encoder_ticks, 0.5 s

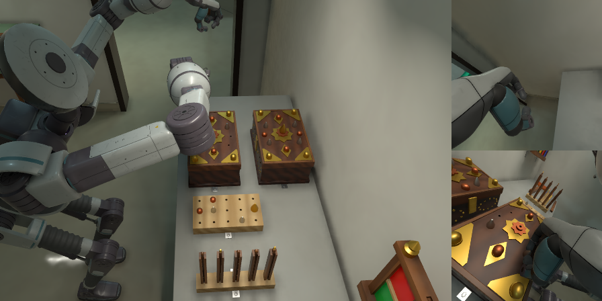R joints 140 -8 -101 96 -77 113 0, 555 207 130, 1 1 -100, 18 -98 -1, 4, tips 24 40 132, 27 74 134, 9 56 79. L joints 151 83 -83 112 70 -103 60, 620 556 377, 0 0 -100, -77 -64 0, 10, tips 24 -37 133, 26 -79 135, 9 -54 93. Torso joints 290. Base. Camera 587 -807 1130, 6 66 -74, 100 -6 2
3645,1962,898,3135,1170,3330,2048,4,24,40,132,27,74,134,9,56,79,3764,2991,1103,3321,2846,874,2731,10,24,-37,133,26,-79,135,9,-54,93,290,0,0,2048

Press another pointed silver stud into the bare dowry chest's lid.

3648,1962,901,3134,1177,3335,2044,0,28,65,119,32,50,121,9,56,79,3765,2990,1103,3321,2847,873,2730,10,24,-36,133,26,-79,135,9,-54,93,290,0,0,2048
